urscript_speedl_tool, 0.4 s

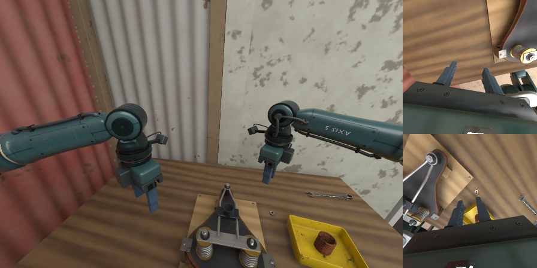R 216 304 357, 1 100 1, 70 -1 72, 28. L -142 294 263, 0 100 1, 77 0 -63, 60. Base. Camera 469, 0 40 92, 100 0 0

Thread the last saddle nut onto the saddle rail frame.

speedl(in_tool([-0.056, 0.030, 0.104, -0.01, 0.00, -2.06]), a=5) # right
rq_move(190) # right
speedl(in_tool([0.000, 0.000, 0.000, 0.00, 0.00, 0.00]), a=5) # left
rq_move(115) # left
set_base([0.000, 0.000, 0.000])
